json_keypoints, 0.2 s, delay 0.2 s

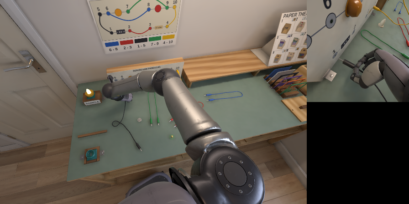R 604 -103 43, 49 17 -86, -29 -89 -34, 0, tips 15 33 90, 15 48 91, 6 37 56, -9 35 49. Base. Head -28 56. Camera 114 -35 687, 49 -26 -83, -47 -88 0
{"arm": {"points": [545.6, -123.1, 145.9, 606.8, -94.0, 46.4, 601.0, -111.9, 39.6], "thumb": [14.5, 32.9, 90.3], "index": [15.4, 47.5, 91.3], "middle": [5.8, 37.4, 55.7], "ring": [-8.6, 35.4, 49.1]}, "base": [0.0, 0.0, 0.000], "head": [-0.494, 0.976]}

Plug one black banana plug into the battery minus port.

{"arm": {"points": [556.3, -126.3, 144.9, 621.5, -98.8, 47.4, 615.9, -116.8, 40.7], "thumb": [14.8, 35.4, 89.1], "index": [15.9, 45.1, 90.2], "middle": [5.8, 37.4, 55.8], "ring": [-8.7, 35.4, 49.2]}}
